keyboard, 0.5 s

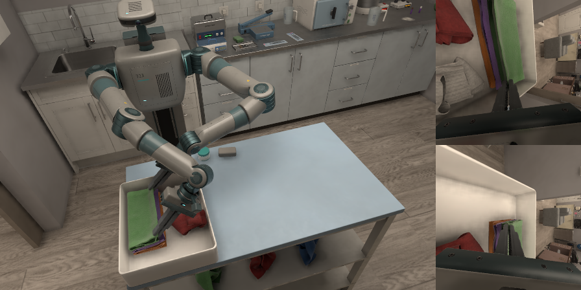R -271 842 522, -64 69 -33, -73 -69 -3, 4. L -326 844 728, -69 70 -18, -68 -71 -18, 5. Base. Camera 1761, -5 66 75, 100 7 0

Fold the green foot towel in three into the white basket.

R> a4 r1 z10 L> a4 r1 k1 z7
